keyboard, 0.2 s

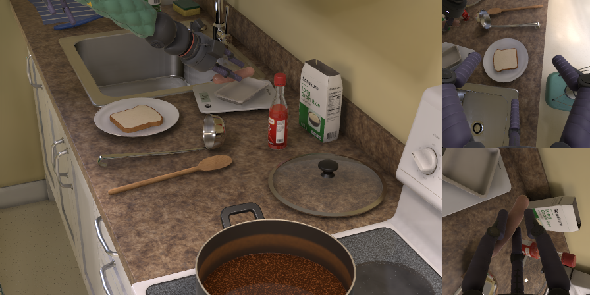R 31 725 1660, 70 59 41, 51 -81 29, 29. L -361 598 1726, 46 64 -61, -67 -20 -72, 102. Camera 869, 0 49 87, 100 0 0

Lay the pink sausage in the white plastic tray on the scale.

R> d7 f10 w38 q7 x2
